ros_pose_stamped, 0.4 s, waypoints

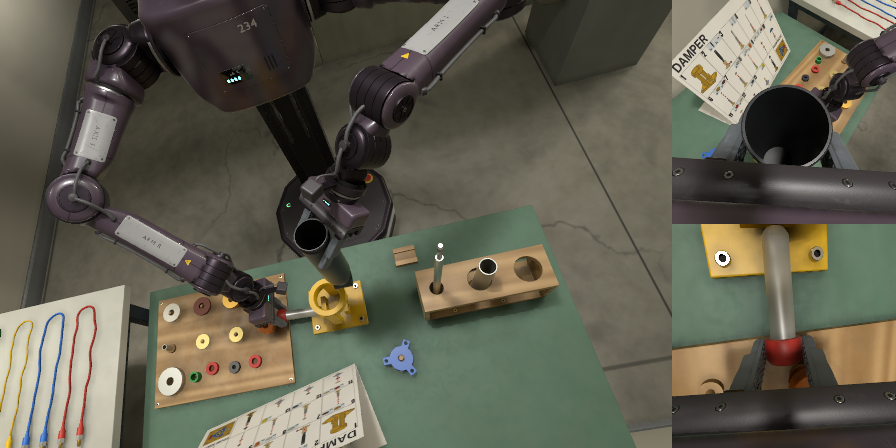R 533 -170 742, 22 16 -96, 97 -10 21, 36. L 542 23 1122, 35 -66 -67, -88 -47 0, 59. Base. Camera 816 133 1745, -44 -8 -89, 25 95 -21
right_pose: {position: {x: 0.5328, y: -0.1696, z: 0.7417}, orientation: {x: 0.728, y: 0.672, z: 0.137, w: 0.015}}
right_gripper: {position: 0.0355}
left_pose: {position: {x: 0.5421, y: 0.0233, z: 1.1217}, orientation: {x: 0.784, y: -0.470, z: 0.348, w: 0.209}}
left_gripper: {position: 0.0588}
base: {forward: 0.0000, left: 0.0000, turn_left: 0.000}

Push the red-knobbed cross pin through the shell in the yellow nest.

right_pose: {position: {x: 0.5320, y: -0.1702, z: 0.7425}, orientation: {x: 0.728, y: 0.672, z: 0.136, w: 0.016}}
right_gripper: {position: 0.0000}
left_pose: {position: {x: 0.5513, y: -0.0311, z: 1.1066}, orientation: {x: 0.784, y: -0.470, z: 0.348, w: 0.208}}
left_gripper: {position: 0.0487}
